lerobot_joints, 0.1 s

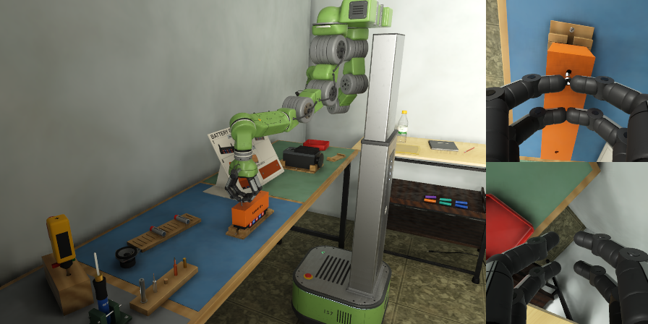R joints 40 -12 46 92 50 -134 50, 419 -484 217, 26 -22 -94, 72 -61 34, 14, tips 18 -15 147, 18 15 146, -18 15 147, -18 -15 147. L joints 77 11 51 31 38 -115 148, 197 689 109, 1 -1 -100, 99 12 1, 3, tips 18 10 131, 18 -9 131, -18 -7 130, -18 6 130. Torso joints 786. Base. Camera -357 1649 599, 48 -82 -30, -87 -50 -2
{"right_j1.pos": 40.5, "right_j2.pos": -11.7, "right_j3.pos": 45.6, "right_j4.pos": 91.6, "right_j5.pos": 50.1, "right_j6.pos": -134.2, "right_j7.pos": 49.7, "right_grip.pos": 11, "right_thumb_x.pos": 18.4, "right_thumb_y.pos": -15.1, "right_thumb_z.pos": 146.6, "right_index_x.pos": 18.4, "right_index_y.pos": 15.2, "right_index_z.pos": 146.4, "right_middle_x.pos": -18.4, "right_middle_y.pos": 15.0, "right_middle_z.pos": 146.5, "right_ring_x.pos": -18.4, "right_ring_y.pos": -15.0, "right_ring_z.pos": 146.5, "left_j1.pos": 76.9, "left_j2.pos": 11.4, "left_j3.pos": 51.1, "left_j4.pos": 30.9, "left_j5.pos": 38.5, "left_j6.pos": -114.7, "left_j7.pos": 148.2, "left_grip.pos": 3, "left_thumb_x.pos": 18.5, "left_thumb_y.pos": 9.9, "left_thumb_z.pos": 130.9, "left_index_x.pos": 18.4, "left_index_y.pos": -9.3, "left_index_z.pos": 131.1, "left_middle_x.pos": -18.4, "left_middle_y.pos": -6.9, "left_middle_z.pos": 130.3, "left_ring_x.pos": -18.4, "left_ring_y.pos": 6.5, "left_ring_z.pos": 130.4, "t1.pos": 785.7, "forward.pos": 0.0, "left.pos": 0.0, "turn_left.pos": 0.0}

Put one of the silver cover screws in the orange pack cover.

{"right_j1.pos": 40.5, "right_j2.pos": -11.7, "right_j3.pos": 45.6, "right_j4.pos": 91.6, "right_j5.pos": 50.1, "right_j6.pos": -134.2, "right_j7.pos": 49.7, "right_grip.pos": 12, "right_thumb_x.pos": 18.4, "right_thumb_y.pos": -14.8, "right_thumb_z.pos": 146.4, "right_index_x.pos": 18.4, "right_index_y.pos": 15.5, "right_index_z.pos": 146.5, "right_middle_x.pos": -18.4, "right_middle_y.pos": 15.3, "right_middle_z.pos": 146.2, "right_ring_x.pos": -18.4, "right_ring_y.pos": -15.3, "right_ring_z.pos": 146.2, "left_j1.pos": 76.8, "left_j2.pos": 11.7, "left_j3.pos": 50.3, "left_j4.pos": 30.8, "left_j5.pos": 38.0, "left_j6.pos": -113.9, "left_j7.pos": 147.8, "left_grip.pos": 0, "left_thumb_x.pos": 18.5, "left_thumb_y.pos": 7.3, "left_thumb_z.pos": 129.8, "left_index_x.pos": 18.4, "left_index_y.pos": -5.6, "left_index_z.pos": 129.1, "left_middle_x.pos": -18.4, "left_middle_y.pos": -5.1, "left_middle_z.pos": 129.3, "left_ring_x.pos": -18.4, "left_ring_y.pos": 4.4, "left_ring_z.pos": 129.6, "t1.pos": 785.7, "forward.pos": 0.0, "left.pos": 0.0, "turn_left.pos": 0.0}
